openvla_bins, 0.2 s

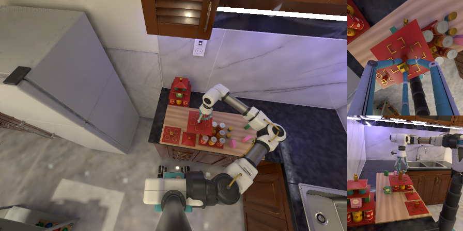R 217 27 1014, 1 45 89, 34 84 -43, 20, tips 0 -16 199, 9 6 198, -18 12 199. Base. Camera 1136, 0 -46 -89

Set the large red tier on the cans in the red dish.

162 141 115 128 126 127 7 128 128 128 128 128 128 128 127 129 128 128 128
